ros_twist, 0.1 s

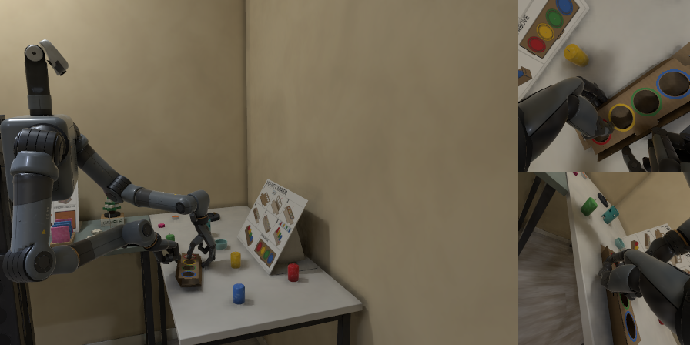R 411 -35 29, 25 -5 -97, 66 74 13, 0, tips 35 78 95, 29 110 121, 6 40 65, -13 37 59. L 510 3 34, -53 11 -84, -82 19 54, 43, tips 16 -24 124, 27 -84 124, 6 -85 125, -13 -41 65. Base. Camera 233 -1392 622, 35 92 -18, 93 -36 -1

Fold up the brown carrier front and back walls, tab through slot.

right_twist: {linear: {x: 0.031, y: -0.007, z: 0.004}, angular: {x: 0.00, y: 0.00, z: 0.00}}
right_gripper: {position: 0.000}
right_thumb: {thumb_x: 0.000, thumb_y: 0.000, thumb_z: 0.000}
right_index: {index_x: 0.000, index_y: 0.000, index_z: 0.000}
right_middle: {middle_x: 0.000, middle_y: 0.000, middle_z: 0.000}
right_ring: {ring_x: 0.000, ring_y: 0.000, ring_z: 0.000}
left_twist: {linear: {x: 0.000, y: 0.000, z: 0.000}, angular: {x: 0.00, y: 0.00, z: 0.00}}
left_gripper: {position: 0.044}
left_thumb: {thumb_x: 0.000, thumb_y: 0.000, thumb_z: 0.000}
left_index: {index_x: -0.005, index_y: -0.016, index_z: -0.008}
left_middle: {middle_x: 0.000, middle_y: 0.000, middle_z: 0.000}
left_ring: {ring_x: 0.000, ring_y: 0.000, ring_z: 0.000}
cmd_vel: {linear: {x: 0.000, y: 0.000}, angular: {z: 0.00}}
